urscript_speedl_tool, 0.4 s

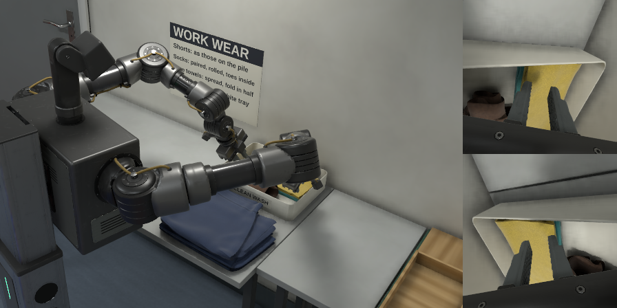R 275 1020 1432, 20 84 51, -50 53 -68, 24. L 93 1020 1571, 42 84 34, 50 -53 69, 24. Base. Camera 1847, 3 54 84, 100 -5 0

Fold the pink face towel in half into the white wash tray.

speedl(in_tool([-0.019, -0.035, -0.125, -0.09, 0.01, 0.01]), a=5) # right
rq_move(174) # right
speedl(in_tool([-0.018, 0.037, -0.126, 0.10, 0.01, 0.00]), a=5) # left
rq_move(174) # left
set_base([0.000, 0.000, 0.000])
